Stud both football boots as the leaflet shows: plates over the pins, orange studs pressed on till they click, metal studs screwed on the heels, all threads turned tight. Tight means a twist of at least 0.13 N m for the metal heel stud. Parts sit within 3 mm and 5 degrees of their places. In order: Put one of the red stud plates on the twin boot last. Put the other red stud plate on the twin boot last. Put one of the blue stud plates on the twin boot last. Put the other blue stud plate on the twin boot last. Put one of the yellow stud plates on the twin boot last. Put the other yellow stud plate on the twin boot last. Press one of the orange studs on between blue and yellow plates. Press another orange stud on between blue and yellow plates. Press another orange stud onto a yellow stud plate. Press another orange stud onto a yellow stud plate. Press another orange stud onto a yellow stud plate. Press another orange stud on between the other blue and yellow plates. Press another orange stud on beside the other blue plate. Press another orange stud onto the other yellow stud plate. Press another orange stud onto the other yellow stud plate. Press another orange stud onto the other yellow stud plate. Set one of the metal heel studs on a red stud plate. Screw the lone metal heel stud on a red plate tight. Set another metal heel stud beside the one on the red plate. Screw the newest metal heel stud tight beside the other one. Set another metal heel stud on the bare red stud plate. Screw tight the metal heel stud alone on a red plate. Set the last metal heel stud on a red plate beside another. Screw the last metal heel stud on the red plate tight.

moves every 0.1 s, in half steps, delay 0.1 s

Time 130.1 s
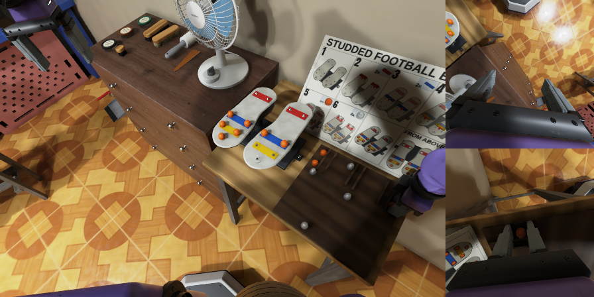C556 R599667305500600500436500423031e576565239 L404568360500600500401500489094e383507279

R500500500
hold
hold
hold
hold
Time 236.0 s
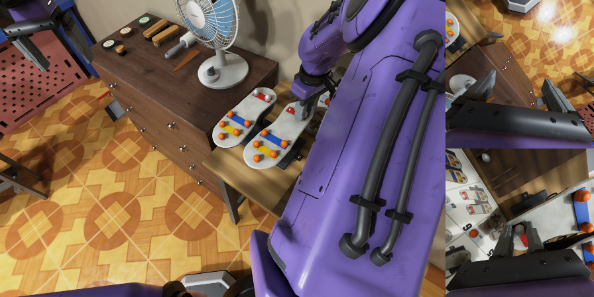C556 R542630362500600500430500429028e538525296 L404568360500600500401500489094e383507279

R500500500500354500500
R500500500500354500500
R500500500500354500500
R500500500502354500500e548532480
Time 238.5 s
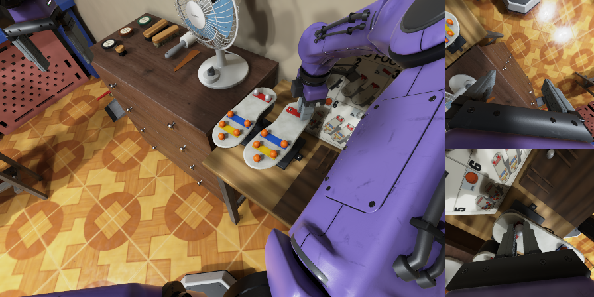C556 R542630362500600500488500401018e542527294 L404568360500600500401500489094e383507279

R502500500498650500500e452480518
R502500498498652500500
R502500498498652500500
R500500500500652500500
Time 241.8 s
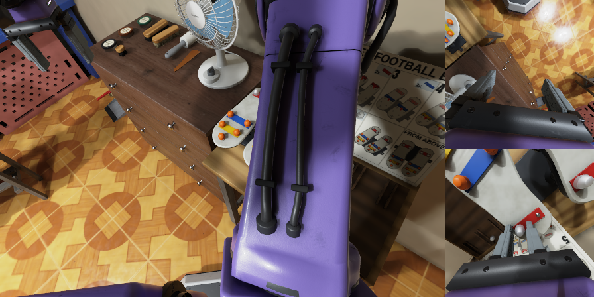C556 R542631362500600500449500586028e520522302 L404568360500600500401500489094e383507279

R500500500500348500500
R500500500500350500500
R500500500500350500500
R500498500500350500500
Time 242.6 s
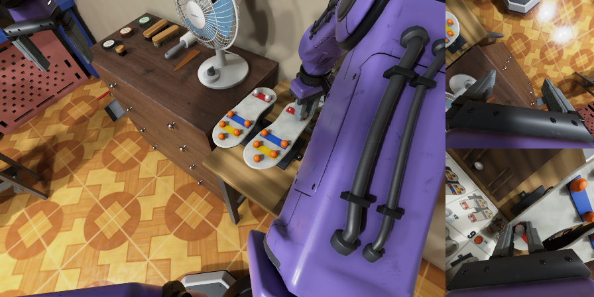C556 R542631362500600500419500442028e536524296 L404568360500600500401500489094e383507279

R498500500500348500500
R500500500500350500500
R500500500500350500500e552532480
R500500500500350500500
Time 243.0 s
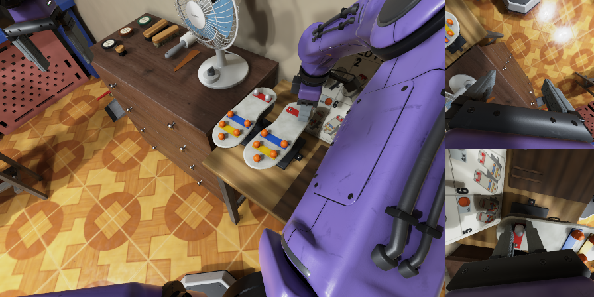C556 R542631362500600500488500401028e544528293 L404568360500600500401500489094e383507279

R500498500500350500500
R500498500502350500500
R500500500502350500500
R500500500502356500500
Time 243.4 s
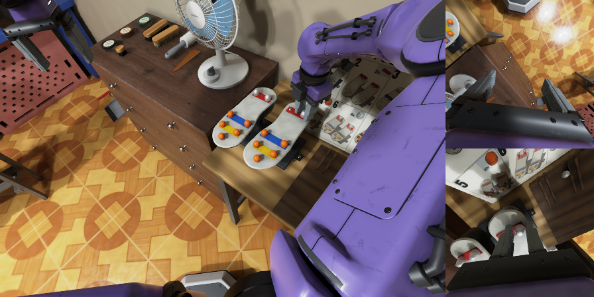C556 R542631362500600499557500418028e549532291 L404568360500600500401500489094e383507279

R500500500500394500500
hold
R500500500500476500500
R500498500500494500472
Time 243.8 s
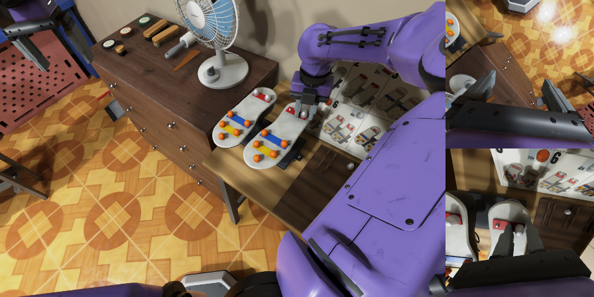C556 R542631362500600500595500470028e553536289 L404568360500600500401500489094e383507279

hold
hold
hold
R500500500500508500500
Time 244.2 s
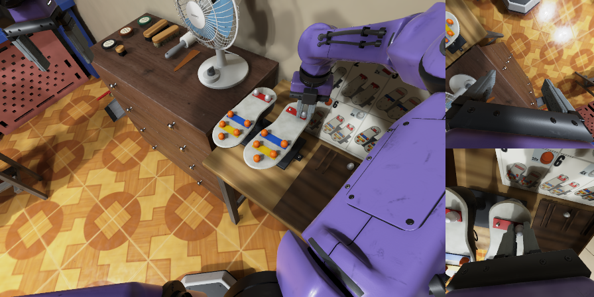C556 R542631362500600500596500471018e553536289 L404568360500600500401500489094e383507279

R500500500500546500500
R500500500500590500500e485484507
R500500500500626500500
R500500500500642500500
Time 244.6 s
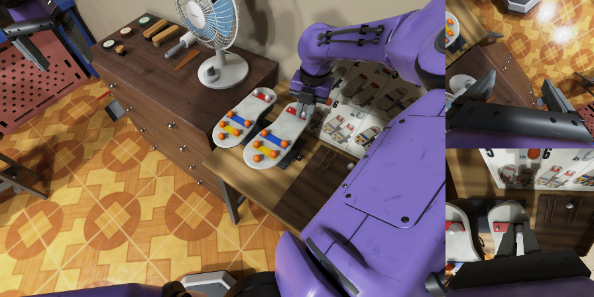C556 R542631362500600500579500438018e551534290 L404568360500600500401500489094e383507279

R500500500500648500500
R500500500500650500500
R500500500500652500500
R500500500500652500500
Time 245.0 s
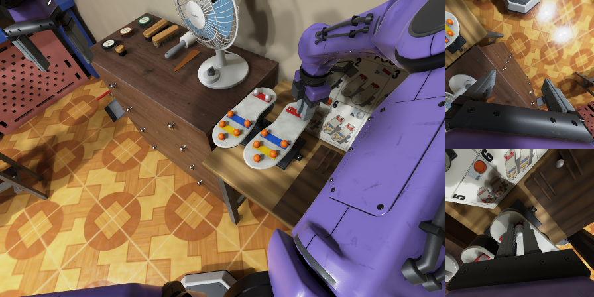C556 R542631362500600500509500400018e545529293 L404568360500600500401500489094e383507279

R500500500500652500500e455474517
R500500500500650500500
R500500500500650500500
R500500500498650500500
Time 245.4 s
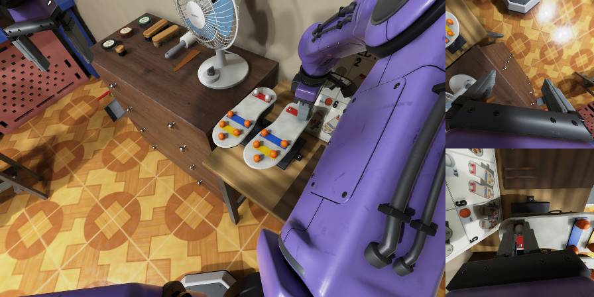C556 R542631362500600500441500419018e540526295 L404568360500600500401500489094e383507279

R500500500498652500500
R500500500498652500500
R500500500500652500500
R500500500500650500500
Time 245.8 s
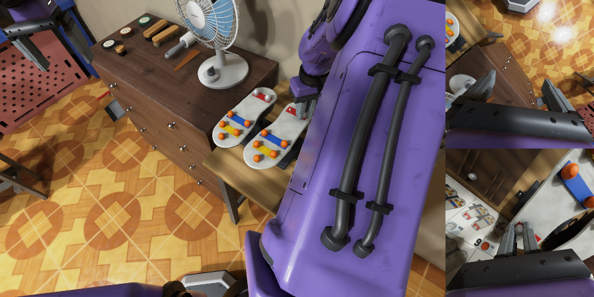C556 R542631362500600500401500489018e531523298 L404568360500600500401500489094e383507279

R500500500500650500500
R500500500500650500500
R500500500500650500500
R500500500500650500500
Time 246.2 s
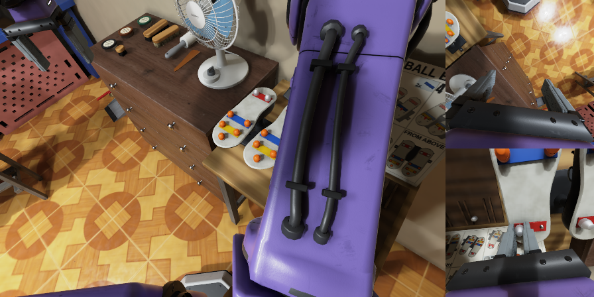C556 R542631362500600500432500573018e521522301 L404568360500600500401500489094e383507279

R500500500500650500500
R500500500500650500500
R500500500500652498500
R500500500500644498500
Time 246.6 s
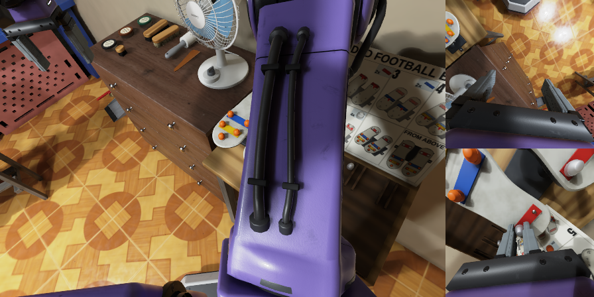C556 R542631362499600500508500600018e513523304 L404568360500600500401500489094e383507279

R500500500500606498500
R500498500500560500500
hold
hold
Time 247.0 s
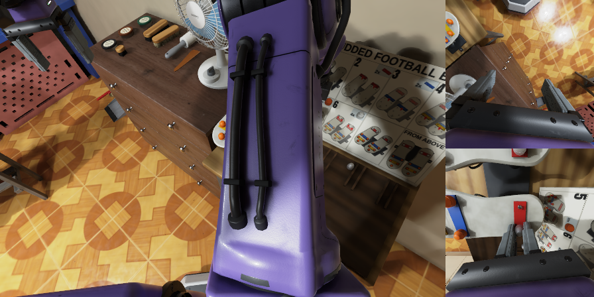C556 R542631362500600500551500586018e509524305 L403568360500600500401500489094e383507279

hold
hold
R500498500500500500510
hold
hold
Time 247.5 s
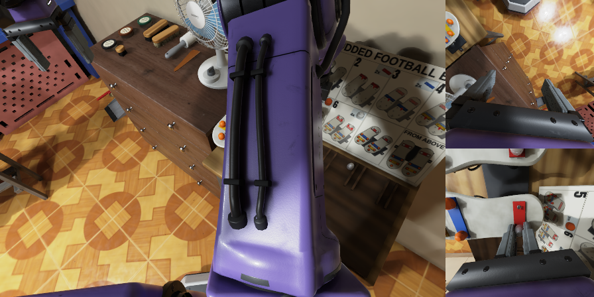C556 R542631362500600500552500586028e509524305 L404568360500600500401500489094e383507279

hold
R500500500500476500500
R500500500500432500500
R500500500500390500500
R500500498500362500500
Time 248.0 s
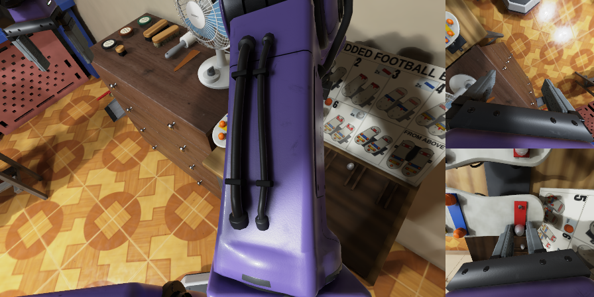C556 R542631363500600500542500591028e510524304 L403568360500600500401500489094e383507279

R500500498500352500500
R500500500500350500500
R500500500500350500500
R500500500500350500500
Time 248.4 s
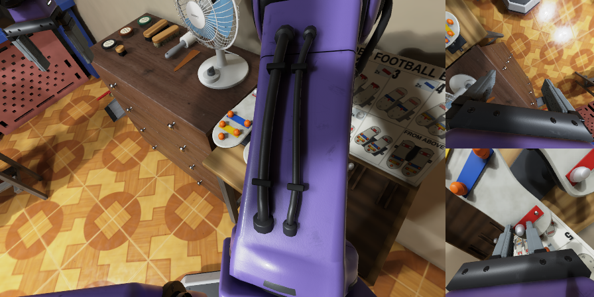C556 R542631362500600500457500590028e519522302 L404568360500600500401500489094e383507279

R500500500500350500500
R500498500500350500500
R500500500500348498500
R500500500500348498500
